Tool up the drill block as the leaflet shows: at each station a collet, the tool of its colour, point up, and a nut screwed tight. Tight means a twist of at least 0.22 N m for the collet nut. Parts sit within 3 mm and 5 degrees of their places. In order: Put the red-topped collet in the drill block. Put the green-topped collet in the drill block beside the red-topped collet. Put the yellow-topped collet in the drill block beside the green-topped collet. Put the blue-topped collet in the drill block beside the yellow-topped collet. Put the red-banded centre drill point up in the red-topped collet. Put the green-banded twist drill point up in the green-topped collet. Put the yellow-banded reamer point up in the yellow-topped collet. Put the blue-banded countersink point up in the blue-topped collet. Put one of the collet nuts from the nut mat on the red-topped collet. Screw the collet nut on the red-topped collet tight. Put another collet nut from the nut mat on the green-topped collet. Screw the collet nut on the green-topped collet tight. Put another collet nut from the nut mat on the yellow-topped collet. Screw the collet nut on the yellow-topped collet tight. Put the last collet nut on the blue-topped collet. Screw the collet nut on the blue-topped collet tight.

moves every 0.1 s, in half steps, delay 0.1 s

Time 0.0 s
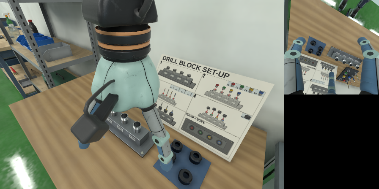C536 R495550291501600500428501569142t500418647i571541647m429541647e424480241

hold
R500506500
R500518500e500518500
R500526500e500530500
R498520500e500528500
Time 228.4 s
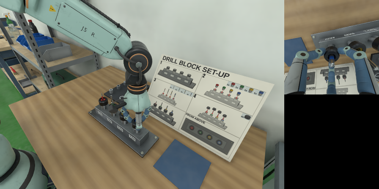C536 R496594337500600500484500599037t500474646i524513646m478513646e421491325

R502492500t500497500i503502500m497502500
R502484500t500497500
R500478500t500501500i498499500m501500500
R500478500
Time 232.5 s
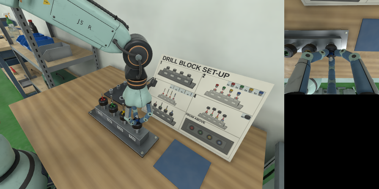C536 R496590337500600500512500401018t500483646i513510647m486510647e419490324

R500512502500622502500i506502502m495499502
R500512502500622500500i506502502
R500512502500622500500i506502502m495498502
R502510502500614500500i507501502m494497501
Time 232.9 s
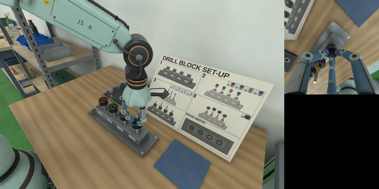C536 R496590337500600500430500429018t500483646i514510647m486510647e419490324

R502504502500572500500
R502500502500522500500
R502498500500460500500i505500502
R500500500500414500500i501499500m499500500
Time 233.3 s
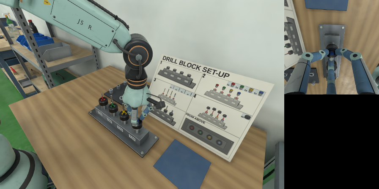C536 R496590337500600500409500459023t500483646i519511648m481507648e419490324

R500500500500394500500i496498498m503501499
R500500500502390500500i495499498m504501499
R500500500502390500500i496499499m504501499
R500500500502390500500
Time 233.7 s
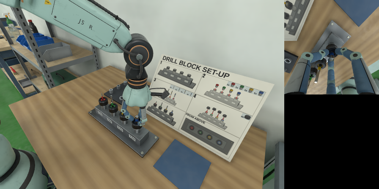C536 R496590337500600500464500407020t500483646i517509647m483508647e419490324

R500500500502390500500
R500500500500390500500
R500500500500388500500
R500500500502388500500
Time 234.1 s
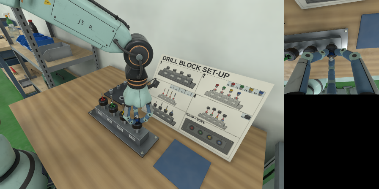C536 R496590337500600500544500410018t500483646i515509647m485509647e419490324

R500500500502390500500
R500500500502390500500
R500500500502390500500
R500500500500390500500
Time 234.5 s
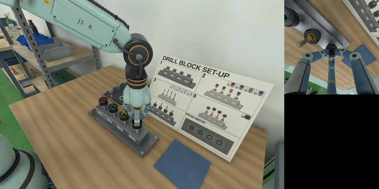C536 R496589337500600500596500472018t500483646i515509647m485509647e419490324

R500500500500388500500
R500500500500388500500
R500500500502390500500
R500500500502390500500
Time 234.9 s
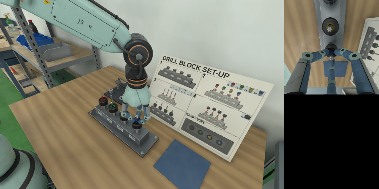C536 R496589337500600500586500552018t500483646i515509647m485509647e419490324

R500500500500390500500
R500500500500388500500
R500500500500390500500
R500500500502392500500
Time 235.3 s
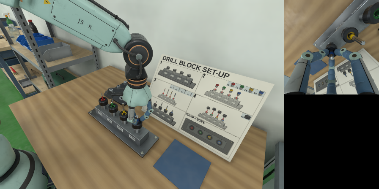C536 R496589337500600500520500598018t500483646i515509647m485509647e419490324

R500500500502388500500
R500500500500398500500
R500500500500436500500
R500500500500476500500
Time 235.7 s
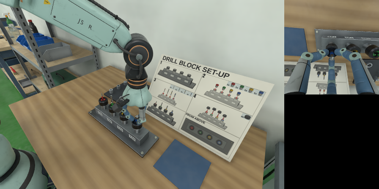C536 R496589337500600500447500585018t500483646i515509647m485509647e419490324

hold
hold
R500506500
R500512500500508500500
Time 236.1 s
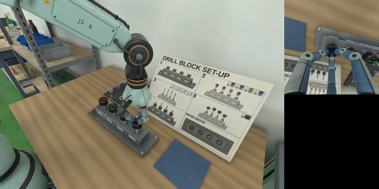C536 R496589337500600500443500582018t500483646i515509647m485509647e419490324

R500510500500546500500
R500510500500588500500
R502510500498608500500m499500501
R502510500498612500500i500503501
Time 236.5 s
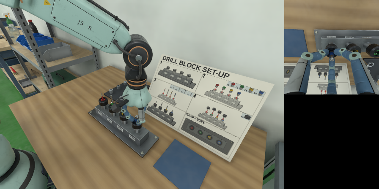C536 R496590337500600500483500599017t500483646i515507646m486509646e419490324

R500510500498612500500
R500510500500612500500i500504501
R500510500500612502500m498500502
R500510500500612502500i500505502m497500502
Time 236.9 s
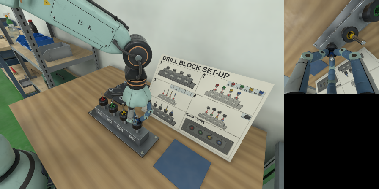C536 R497590337501600500561499579017t500483647i514507646m487509646e419490324

R500510500498612502500i501504502
R498510500498614502500m496500502
R500510500500612502500
R500510500500612502500i503504502m496500502
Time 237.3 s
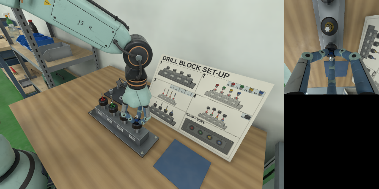C536 R497590337500600500600500509017t500483647i513508646m486509646e419490324

R500510500500612502500
R498510502500614500500
R498510502500614500500i504503502m496500502
R500510502500612502500i505503503
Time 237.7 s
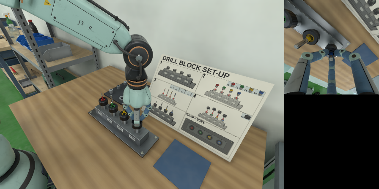C536 R497590337501600500574499433017t500483647i513509646m486509646e419490324

R500510500500614502500
R500510500500614502500m495499502
R498510502500612500500i506503502
R500510502500614500500
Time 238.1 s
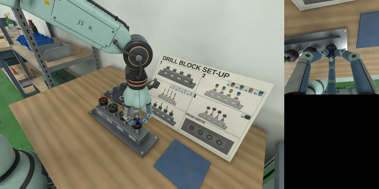C536 R497590337500600500500500400017t500483646i513509646m486509646e419490324

R500510500500612502500i506503502
R500510500500614502500i506503503m495499503
R500510502498612500500
R500510502498604500500i506503503m494498503
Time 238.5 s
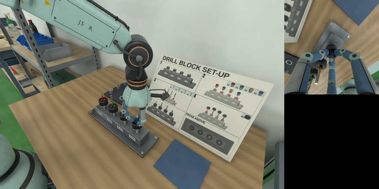C536 R496590337500600500426500432018t500483646i514509646m486509647e420490324

R500504500500566500500
R500500500500518500500
R500500500500460500500i503502501
R500500502502414500500i497498498m495501501
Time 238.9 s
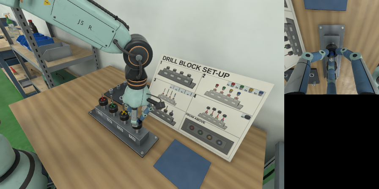C536 R496590337500600500408500460022t500483646i519511649m484507648e419490324

R500502502502394500500i496498498
R500502500500390500500i496498498m498503500
R500500500500390500500m502502499
R500498500502388500500m504501498
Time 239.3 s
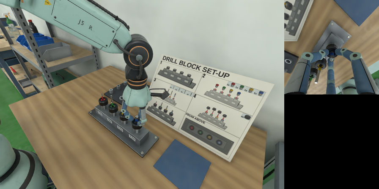C536 R496590337500600500464500407022t500483646i516509647m480508648e419490325

R500500500502390500500m504501498
R500500498502392500500m503500499
R500500500502390500500
R500500500500388500500
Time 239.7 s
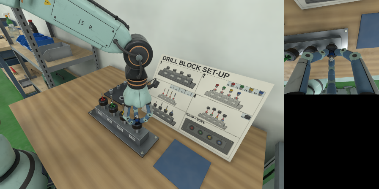C536 R496590337500600500543500410019t500483646i515509646m484509647e419490324

R500500500500390500500
R500500500502390500500
R500500500502390500500
R500500500500390500500
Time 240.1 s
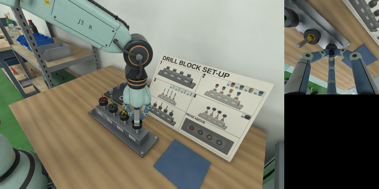C536 R496590337500600500596500471019t500483646i515509646m485509647e419490324

R500500500500390500500
R500500500502392500500
R500500500502390500500
R500500500500388500500
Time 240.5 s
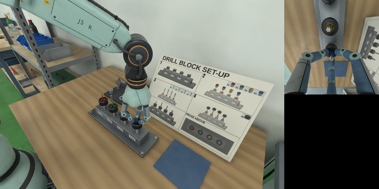C536 R496590337500600500587500550019t500483646i515509646m485509647e419490324

R500502500500388500500
R500502500500390500500
R500500500500390500500
R500500500502390500500
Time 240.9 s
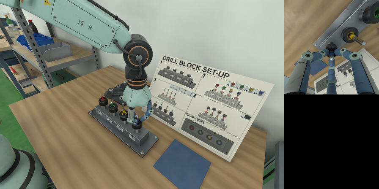C536 R496590337500600500521500598019t500483646i515509646m485509647e419490324

R500500500502392500500
R500500500500400500500
R500500500500434500500
hold
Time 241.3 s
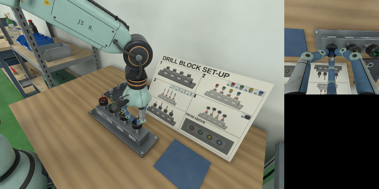C536 R496590337500600500448500586019t500483646i515509646m485509647e419490324

hold
hold
R500506500
R500510500500508500500
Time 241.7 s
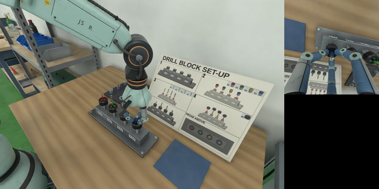C536 R496590337500600500445500583018t500483646i515509646m485509646e419490324

R500510500500550500500
R500510500498596500500
R500510500498616502500i500501501
R500510500498622502500
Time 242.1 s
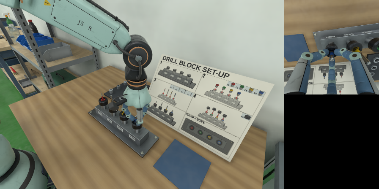C536 R497590337500600500499500600017t500483647i515507646m486509646e420490324

R500510500498622500500
R500510500498622500500m498500502
R500510500500622502500i500502502
R500510500500622502500i501503502m498500502
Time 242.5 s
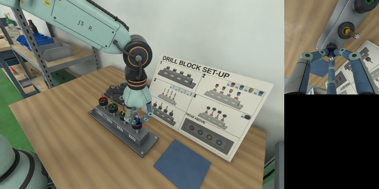C536 R497590337500600500578500563017t500482647i514507646m486508646e420490324

R498510500500622502500
R498510502498622500500
R500510502498622502500i502504502m497501502
R500510502500620502500
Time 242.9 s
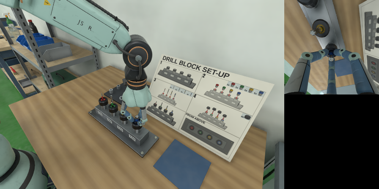C536 R497590337500600499598499479017t500482647i513508646m486509646e420490325

R500510500500624500500i503504502
R500510500500622500500t500502500
R500510500500622500500
R500512500500624502500i504504502m497499502
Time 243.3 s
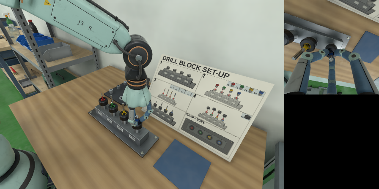C536 R497590337500600500544499410017t500483647i513509647m485510647e419490325

R500512502500624502500
R500512502500622500500t500501499
R500512502500622500500i505503501m497498501
R500512502500622500500m496497501
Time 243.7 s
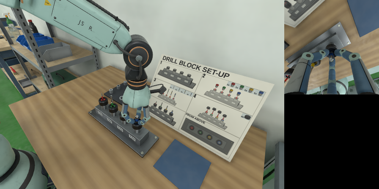C536 R496590337500600500457500410017t500484646i514510647m486510647e420490324

R502512502498622500500t500499500
R502510500498614500500
R502504500500572500500i504501502m495497502
R502498502500520500500t500498501
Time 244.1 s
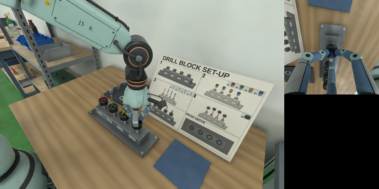C536 R496590337500600500407500463019t500484646i517511647m485508646e420490324

R502498502500460500500i499498500
R500500500500414500500i497498499
R498500500502394500500i497498499m499501500
R500500500502390500500
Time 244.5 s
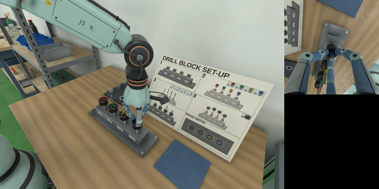C536 R496590337499600500437500423021t500482647i516509647m482506648e420490325

R500500500502390498500m501502500
R500500500502390498500m503502499
R500500500500390500500
R500502500500390500500m503501499
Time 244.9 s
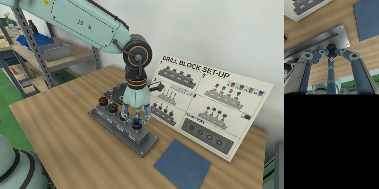C536 R496590337500600500514500401020t500482647i515509647m484508647e419490324

R500500500502390500500
R500500500502388500500
R500500500500388500500
R500500500500390500500
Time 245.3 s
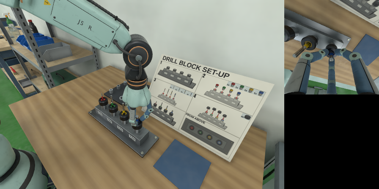C536 R496590337500600500582500443019t500482647i515509647m485509647e419490324

R500500500500388500500
R500500500500390500500
R500500500502390500500
R500500500502390500500
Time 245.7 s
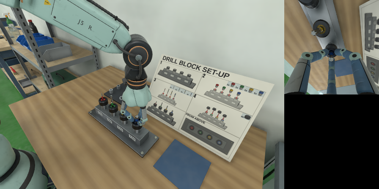C536 R496590337500600500597500522019t500482647i515509647m485509647e419490324

R500500500500390500500
R500500500500390500500
R500500500500390500500
R500500500500390500500
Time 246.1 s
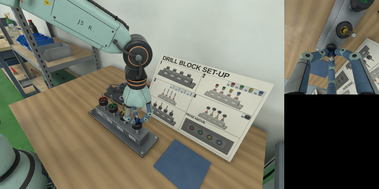C536 R496590337500600500550500587019t500482647i515509647m485509647e419490324

R500500500500390500500
R500502500500388500500
R500500500500390500500
R500500500502398500500
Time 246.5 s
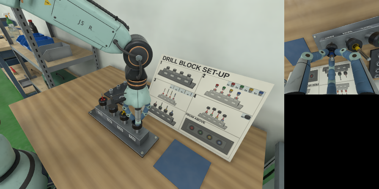C536 R496590337500600500470500595019t500482647i515509647m485509647e419490324

R500500500502436500500
R500500500500476500500
R500500500
hold
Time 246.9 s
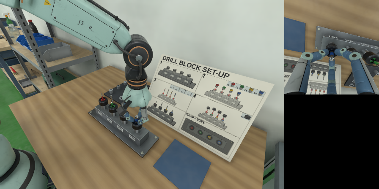C536 R496590337500600500444500583019t500482647i515509647m485509647e419490324

hold
R500506500
R500512500500508500500
R500510500500546500500
R500510498498588500500
